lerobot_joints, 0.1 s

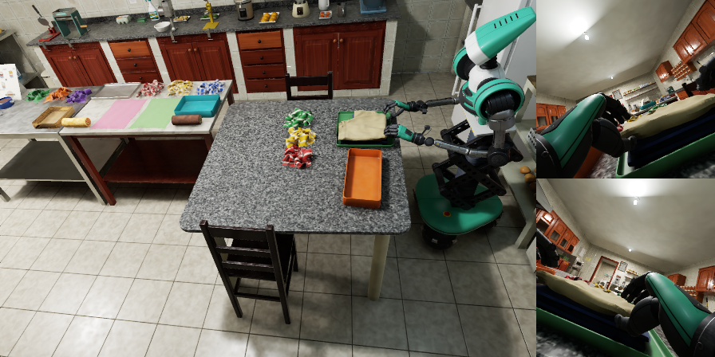R joints -19 16 -8 122 21 3 2, 478 -145 852, 79 34 -51, 55 -3 83, 32, tips 15 23 124, 21 71 125, 4 70 125, -13 71 121, -27 73 110. L joints -11 8 -18 117 -37 1 50, 493 48 857, 77 -40 -50, -53 3 -85, 32, tips 15 -23 125, 21 -70 125, 4 -70 125, -12 -71 122, -27 -73 109. Torso joints 224. Base. Camera 796 1750 2109, 19 -71 -68, -98 -14 -13
{"right_j1.pos": -18.5, "right_j2.pos": 16.4, "right_j3.pos": -7.6, "right_j4.pos": 122.1, "right_j5.pos": 21.5, "right_j6.pos": 2.9, "right_j7.pos": 1.7, "right_grip.pos": 33, "right_thumb_x.pos": 14.8, "right_thumb_y.pos": 23.1, "right_thumb_z.pos": 124.2, "right_index_x.pos": 21.4, "right_index_y.pos": 70.6, "right_index_z.pos": 125.0, "right_middle_x.pos": 3.6, "right_middle_y.pos": 69.9, "right_middle_z.pos": 125.1, "right_ring_x.pos": -12.7, "right_ring_y.pos": 70.8, "right_ring_z.pos": 121.3, "right_little_x.pos": -27.5, "right_little_y.pos": 72.9, "right_little_z.pos": 109.6, "left_j1.pos": -10.9, "left_j2.pos": 8.1, "left_j3.pos": -17.8, "left_j4.pos": 117.0, "left_j5.pos": -37.3, "left_j6.pos": 0.7, "left_j7.pos": 50.0, "left_grip.pos": 34, "left_thumb_x.pos": 14.8, "left_thumb_y.pos": -22.9, "left_thumb_z.pos": 124.5, "left_index_x.pos": 21.2, "left_index_y.pos": -70.5, "left_index_z.pos": 125.3, "left_middle_x.pos": 3.9, "left_middle_y.pos": -70.2, "left_middle_z.pos": 125.4, "left_ring_x.pos": -12.4, "left_ring_y.pos": -70.6, "left_ring_z.pos": 121.6, "left_little_x.pos": -27.5, "left_little_y.pos": -72.7, "left_little_z.pos": 109.1, "t1.pos": 223.8, "forward.pos": 0.0, "left.pos": 0.0, "turn_left.pos": 0.0}

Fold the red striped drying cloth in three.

{"right_j1.pos": -21.8, "right_j2.pos": 16.4, "right_j3.pos": -7.0, "right_j4.pos": 125.2, "right_j5.pos": 21.2, "right_j6.pos": 2.9, "right_j7.pos": 1.5, "right_grip.pos": 33, "right_thumb_x.pos": 15.0, "right_thumb_y.pos": 23.0, "right_thumb_z.pos": 124.2, "right_index_x.pos": 21.4, "right_index_y.pos": 70.6, "right_index_z.pos": 125.0, "right_middle_x.pos": 3.7, "right_middle_y.pos": 70.0, "right_middle_z.pos": 125.1, "right_ring_x.pos": -12.6, "right_ring_y.pos": 70.6, "right_ring_z.pos": 121.3, "right_little_x.pos": -27.5, "right_little_y.pos": 73.1, "right_little_z.pos": 109.6, "left_j1.pos": -14.0, "left_j2.pos": 8.6, "left_j3.pos": -18.0, "left_j4.pos": 120.3, "left_j5.pos": -37.5, "left_j6.pos": 0.3, "left_j7.pos": 49.5, "left_grip.pos": 33, "left_thumb_x.pos": 14.7, "left_thumb_y.pos": -22.9, "left_thumb_z.pos": 124.5, "left_index_x.pos": 21.3, "left_index_y.pos": -70.6, "left_index_z.pos": 125.2, "left_middle_x.pos": 3.9, "left_middle_y.pos": -70.6, "left_middle_z.pos": 125.3, "left_ring_x.pos": -12.4, "left_ring_y.pos": -70.6, "left_ring_z.pos": 121.6, "left_little_x.pos": -27.6, "left_little_y.pos": -73.1, "left_little_z.pos": 109.1, "t1.pos": 223.8, "forward.pos": 0.0, "left.pos": -0.1, "turn_left.pos": 0.0}
